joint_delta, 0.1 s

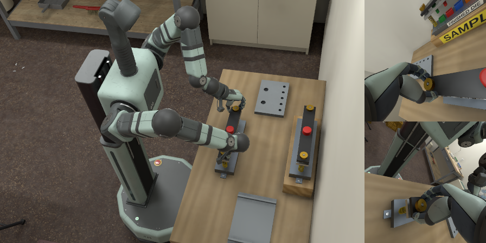R joints 130 15 18 95 -13 -61 -117, 439 -117 130, 0 1 -100, -68 73 0, 36, tips 13 15 104, 20 64 105, 5 63 105, -8 34 55. L joints 144 -9 41 124 52 -6 62, 436 105 132, 0 0 -100, -79 -61 1, 37, tips 12 -15 105, 20 -64 105, 6 -64 106, -8 -34 55. Torso joints 748. Base. Camera 685 -955 1461, -27 56 -78, 95 28 -13

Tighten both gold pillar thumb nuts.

R481393458427439376347500t500499500i500500500m500501500r500500500 L464450504389569317659501t500499500i500500500m500501500r500500500 B500500500
